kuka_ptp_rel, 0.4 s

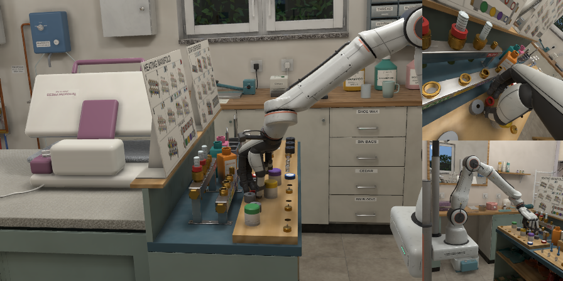R joints -2 8 119 -62 51 79, 589 -88 903, 0 0 -100, 54 -84 0, 33, tips 21 39 177, 33 93 178, 9 93 178, -14 57 93, -30 55 84. Torso joints 442. Base. Camera 450 1349 1435, 17 -95 -25, -98 -17 -5

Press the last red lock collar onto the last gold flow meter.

GRIP(15.8)
SET_thumb({thumb_x -0.4, thumb_y 7.0, thumb_z -0.5})
SET_index({index_x 0.0, index_y -9.4, index_z -0.9})
SET_middle({middle_x 0.0, middle_y -7.0, middle_z 0.1})
